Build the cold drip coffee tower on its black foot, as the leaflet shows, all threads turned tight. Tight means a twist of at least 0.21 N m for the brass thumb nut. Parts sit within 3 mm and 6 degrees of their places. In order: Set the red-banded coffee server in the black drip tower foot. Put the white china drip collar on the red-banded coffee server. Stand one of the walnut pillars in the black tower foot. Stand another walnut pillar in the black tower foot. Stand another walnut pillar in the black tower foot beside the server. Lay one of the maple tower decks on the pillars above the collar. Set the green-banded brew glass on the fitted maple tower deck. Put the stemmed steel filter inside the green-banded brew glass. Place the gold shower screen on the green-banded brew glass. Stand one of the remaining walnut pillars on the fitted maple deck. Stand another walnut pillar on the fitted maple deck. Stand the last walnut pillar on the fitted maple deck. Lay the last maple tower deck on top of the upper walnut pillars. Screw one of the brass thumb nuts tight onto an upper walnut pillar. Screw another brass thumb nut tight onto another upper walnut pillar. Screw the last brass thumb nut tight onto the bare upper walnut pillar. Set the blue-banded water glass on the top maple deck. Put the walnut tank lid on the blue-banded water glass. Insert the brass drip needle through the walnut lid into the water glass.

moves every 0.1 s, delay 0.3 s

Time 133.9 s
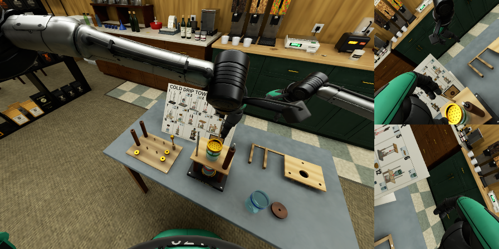C547 R590600364525597505485499599070t515504624i524589626m507589625r490540566l479539559e620548262 L528573318498600503450501414043t514482625i524423626m506424626r490459562l478459556e431510298 E500543

L455513530500494500500r500501502l501502502e470511489
L456514530500494500500e473512489
L455513531500494500500l501501501e474512488
L455514531500494500500e477511488
L455514531500494500500
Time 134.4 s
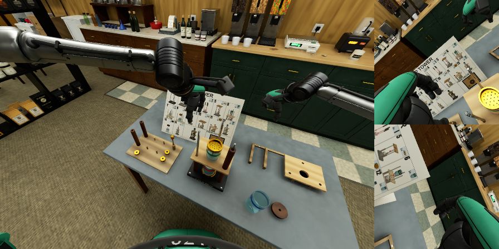C547 R590600364525597505485499599070t515504624i524589626m507589625r490540566l479539559e620548262 L504576335498600502459501409044t514482625i524423626m506423626r490459565l478460558e411515292 E500543

L455513531500494500500
L455513531500494500500
L456513531500494500500
L456514531500494500500e491509494
L456515531500494499500e493507495
